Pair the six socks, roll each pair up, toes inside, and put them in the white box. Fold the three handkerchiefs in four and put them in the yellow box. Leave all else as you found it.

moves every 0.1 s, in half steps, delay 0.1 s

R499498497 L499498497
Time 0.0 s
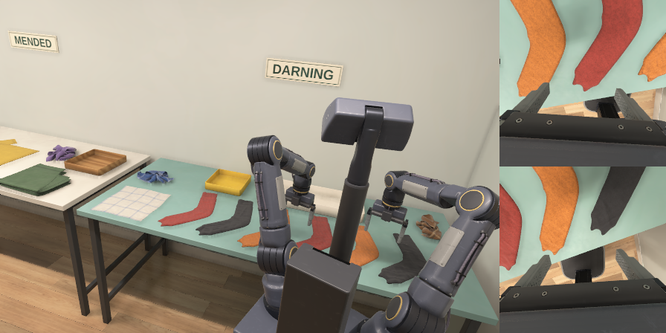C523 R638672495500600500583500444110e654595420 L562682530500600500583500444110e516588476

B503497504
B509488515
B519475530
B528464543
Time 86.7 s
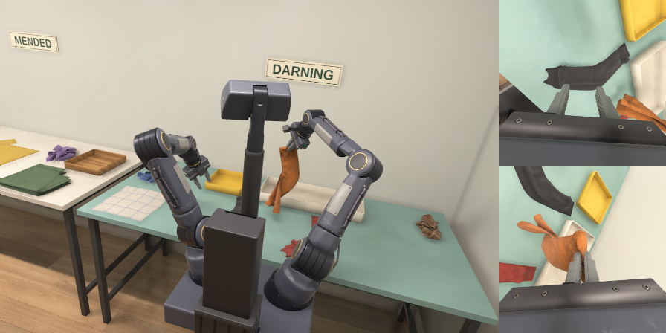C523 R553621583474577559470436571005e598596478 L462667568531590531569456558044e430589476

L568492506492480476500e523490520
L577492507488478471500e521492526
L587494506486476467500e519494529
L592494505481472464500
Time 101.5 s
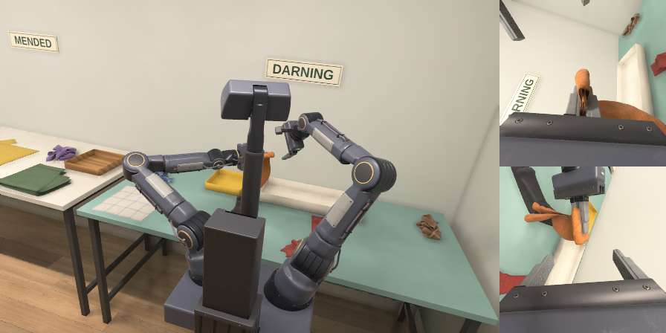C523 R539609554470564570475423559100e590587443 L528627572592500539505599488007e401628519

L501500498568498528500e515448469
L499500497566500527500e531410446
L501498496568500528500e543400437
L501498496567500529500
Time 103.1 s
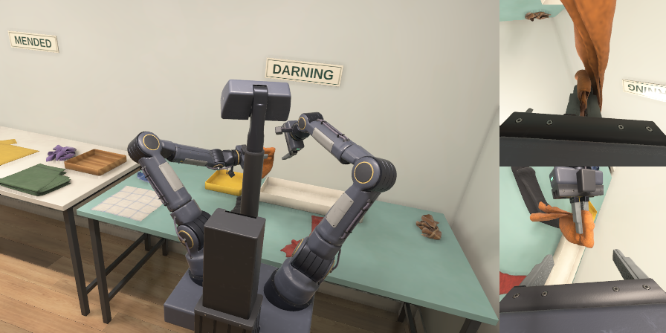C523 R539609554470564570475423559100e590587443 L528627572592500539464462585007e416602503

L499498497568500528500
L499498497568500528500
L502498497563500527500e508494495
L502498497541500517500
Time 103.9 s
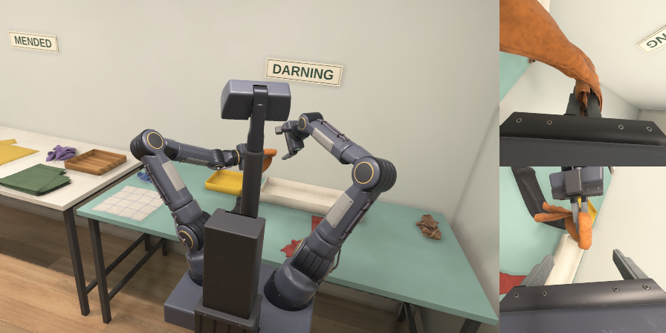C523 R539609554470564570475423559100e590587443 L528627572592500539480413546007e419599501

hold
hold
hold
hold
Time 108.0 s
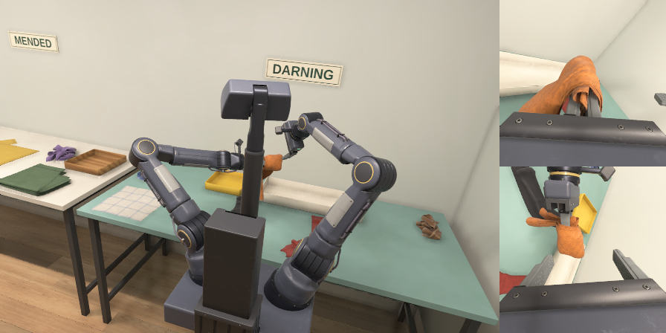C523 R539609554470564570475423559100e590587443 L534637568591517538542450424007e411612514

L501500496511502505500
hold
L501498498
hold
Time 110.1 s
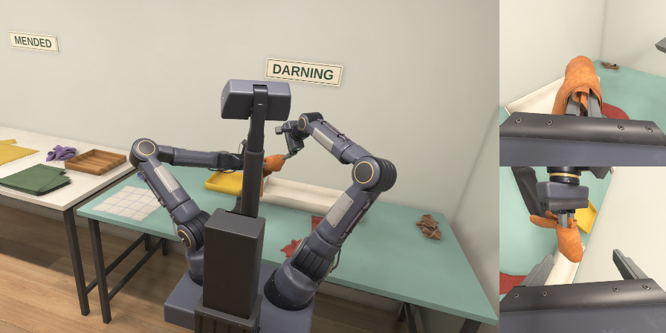C523 R539609554470564570475423559100e590587443 L534637568591517538536514408007e410613515

L501498498554510523500
L501498498552508522500
L499498497551510521500
L501498496552510522500
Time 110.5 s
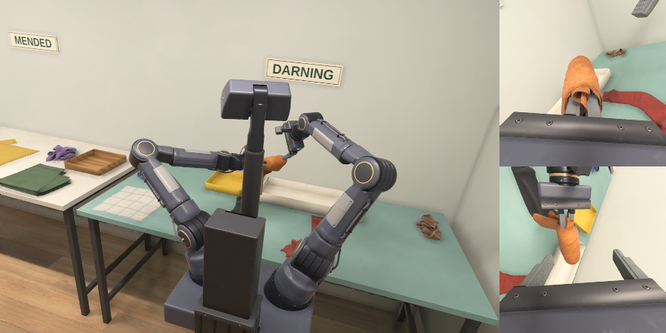C523 R539609554470564570475423559100e590587443 L534637568591517539525552419007e410613515

L499498497552510522500
L501498498552510522500
L501498498552510522500
L499498497553510521500
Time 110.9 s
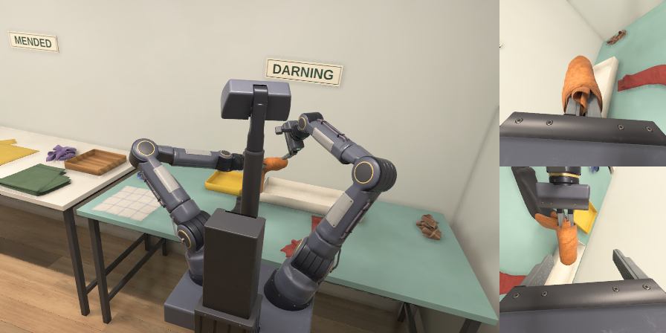C523 R539609554470564570475423559100e590587443 L534637568591518539508582443007e410613515

L499498497553510521500
L499500497552510522500
L501498498552510522500
L501498498554510523500
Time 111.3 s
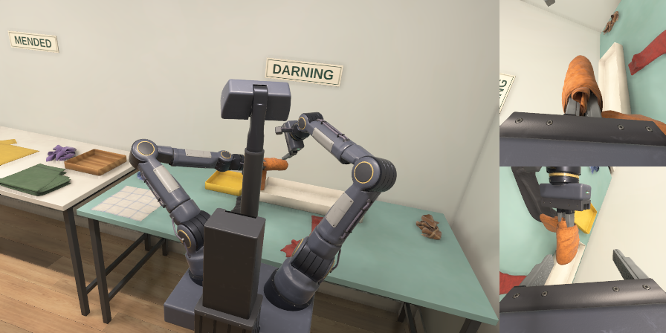C523 R539609554470564570475423559100e590587443 L534637568591517539491597477007e410613515

L499498497552510522500
L501498496552510522500
L501498496552510522500
L501498498552510522500
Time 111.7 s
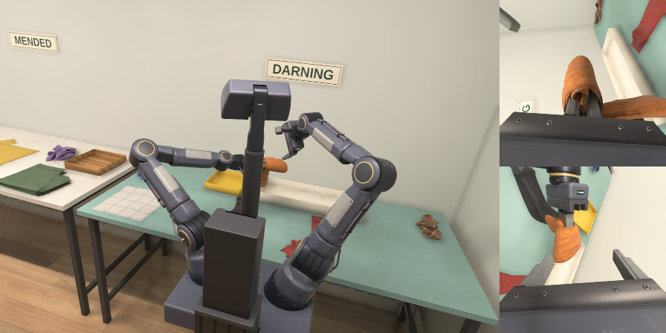C523 R539609554470564570475423559100e590587443 L534637568591518539475596516007e410613515

L501500498553510521500
L499500497553510521500
L499498497552510522500
L499496497554510523500
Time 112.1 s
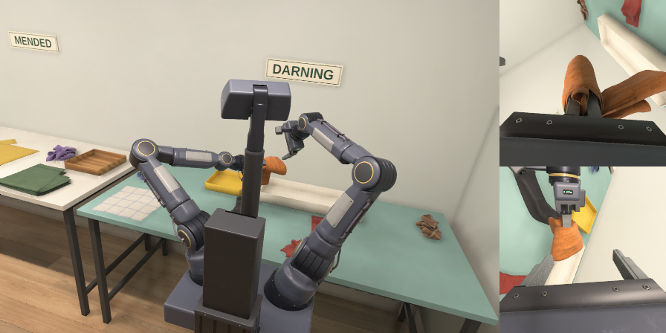C523 R539609554470564570475423559100e590587443 L534638568591517539464578551007e410613515

L501498498552510522500
L499500497552510522500
L499498497551510521500
L501498496552510522500
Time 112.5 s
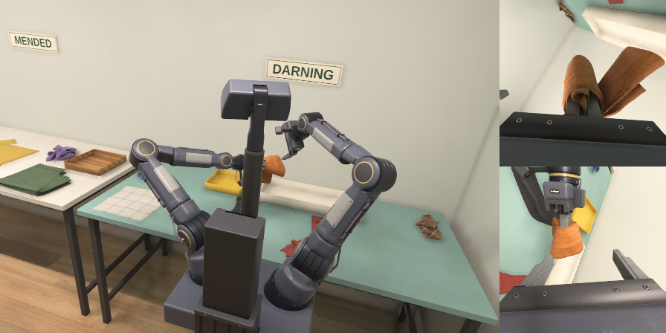C523 R539609554470564570475423559100e590587443 L534637568591518539458546578007e410613515

L501498498552510522500
L501498498554510523500e505494496
L499498497555510522500e503492495
L501498496555512522500e505488492
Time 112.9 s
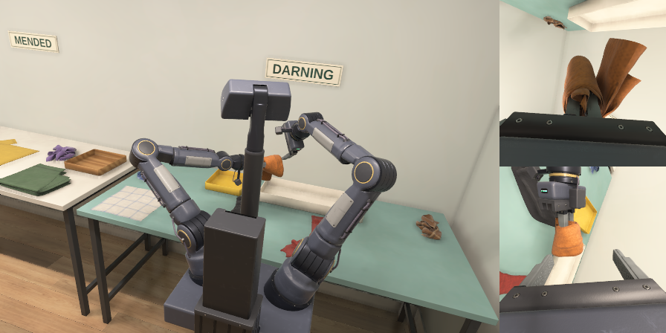C523 R539609554470564570475423559100e590587443 L534637568590518539459508591007e411612515

L499500497551510521500
L501500498548510522500e490522515
L502498497549510520500e476546532
L498498499549510520500
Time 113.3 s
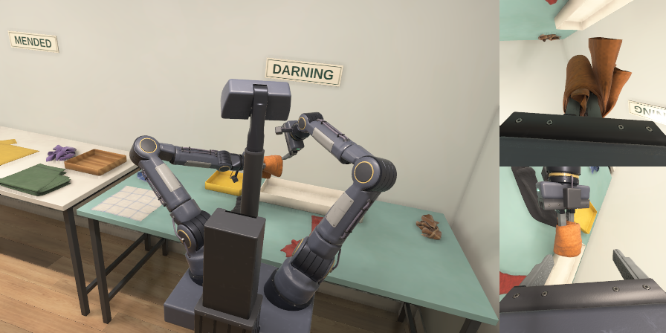C523 R540609553470564570475423559100e590587443 L534637568591518539468469589007e411611514

L499498497552510522500
L501498496554510523500
L501500498555510522500
L501498498555510522500
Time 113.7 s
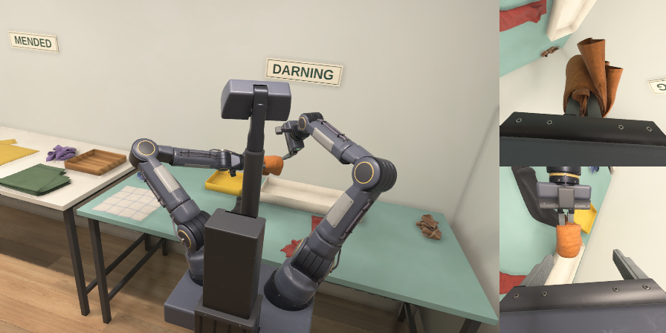C523 R539609554470564570475423559100e590587443 L534637568591518538481435574007e410613515

L499498497552510522500
L501498496552510522500
L501498496552510522500
L501498498552510522500
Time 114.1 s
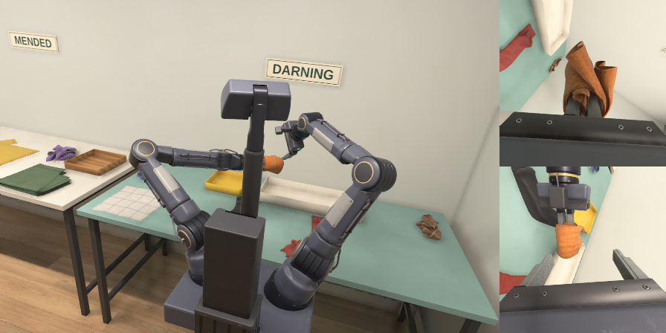C523 R539609554470564570475423559100e590587443 L534637568591517539498410544007e410614515

L499498497554510523500
L499498497554510523500
L499500497540508516500
hold
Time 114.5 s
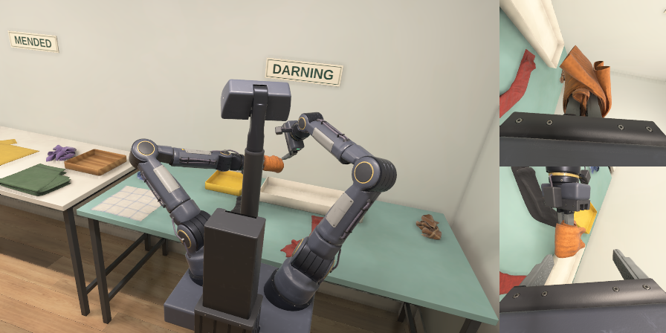C523 R539609554470564570475423559100e590587443 L534637568591518539516402508007e410613515

hold
hold
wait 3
L501498498502500501500
hold
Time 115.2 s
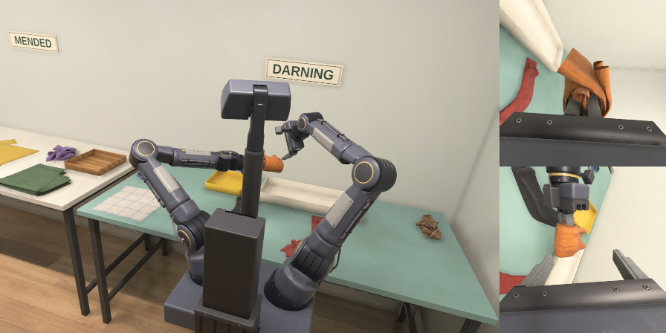C523 R539609554470564570475423559100e590587443 L534637568591517538519402499007e410613515

hold
L499498497
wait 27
Re492498497
hold
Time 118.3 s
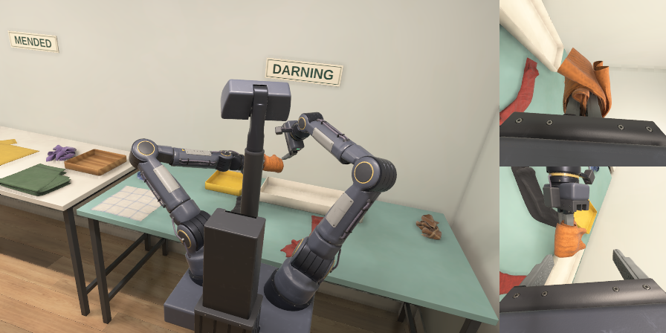C523 R539609554470564570475423559100e590587443 L534637568591518539519402499007e410613515

hold
hold
hold
hold
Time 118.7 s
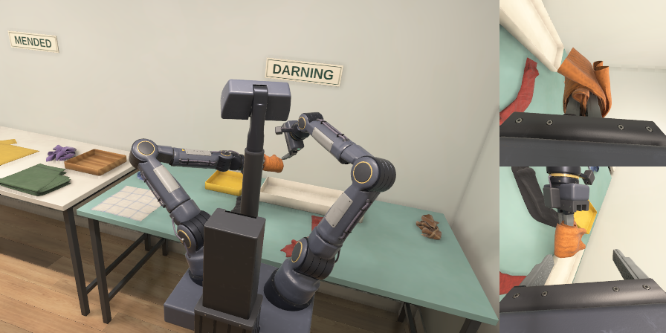C523 R539609554470564570475423559100e589586442 L534637568591518539519402499007e410613515

hold
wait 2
Re492498497
hold
hold
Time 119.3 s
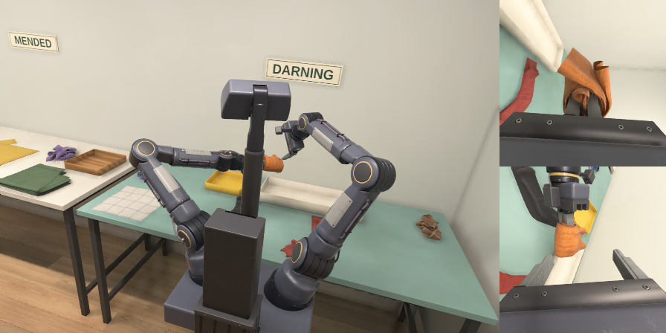C523 R540609554470564570475424560100e589586442 L534637568591518539519402499007e410613515

hold
hold
hold
Re492498497
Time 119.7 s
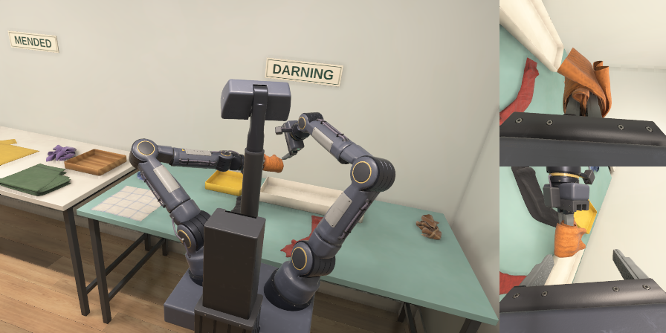C523 R539609554470564570475423559100e589586442 L534637568591518539519402499007e410613515

hold
R499504494502498501510
R509522494507500507500
R515542491512502510500e545520479
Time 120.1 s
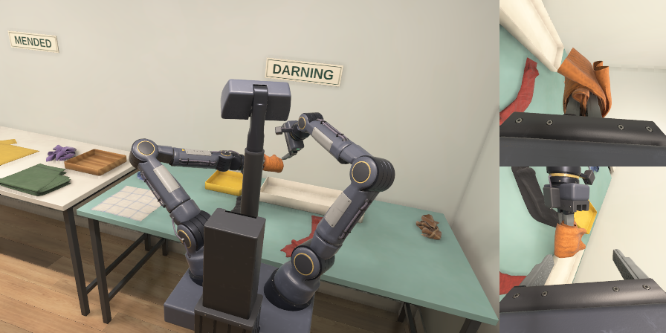C523 R539610554469564570475423559100e588586442 L534637568591518539519402499007e410613515

R515550491516504513500
R511556490519502515500
R512556493518502516500
R510548495518502516500
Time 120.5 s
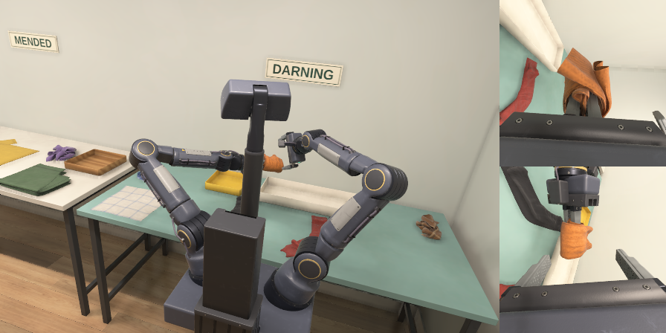C523 R542619553465553577483416551110e598591437 L534637568591518539519402499007e410613515

R507548497519502515500
R508548498522502517500
R504546501523502520500
R503538502523502520500
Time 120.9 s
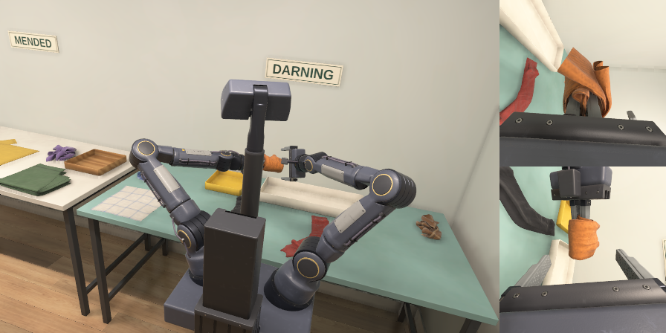C523 R544630552461538584494408539110e601593434 L534637568591518539519402499007e410613515

R503530507521502519500
R500524514519502515500
R490516529511502509500
R483514541
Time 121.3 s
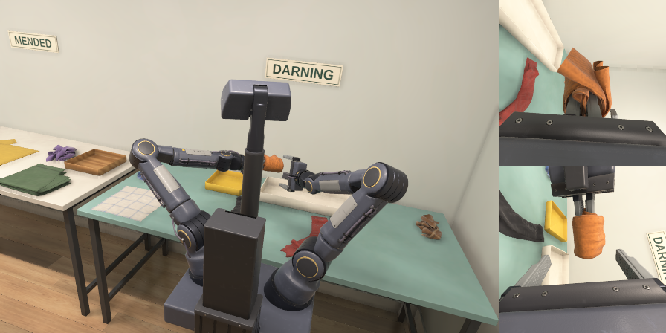C523 R545637554459519589507403524110e594589438 L534637568591518539519402499007e410613515

R477510550e415472564
R476508551
R477506550
R474502547
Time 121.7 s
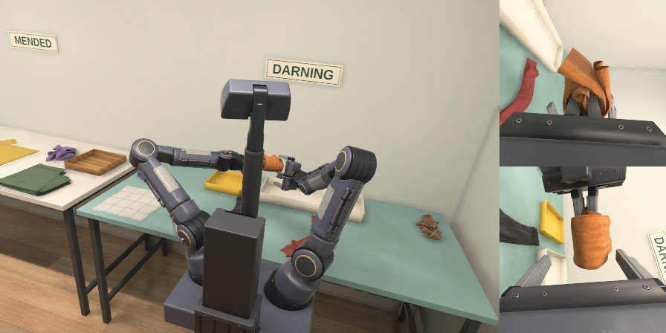C523 R540640564459517589509403523110e577583450 L534637568591518539519402499007e410613515

R474500547
R477500542
R486500525
hold
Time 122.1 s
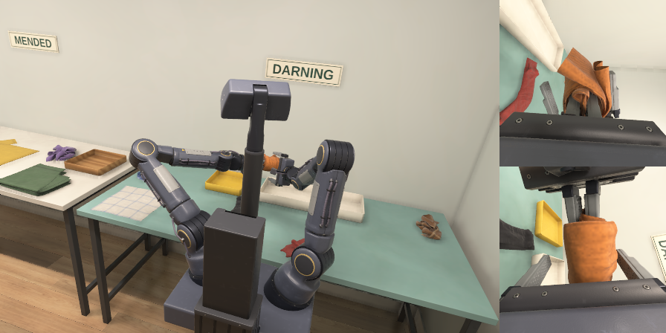C523 R535641575459517589509403523110e566582461 L534637568591518539519402499007e410613515

hold
hold
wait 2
R501500498
R503500499
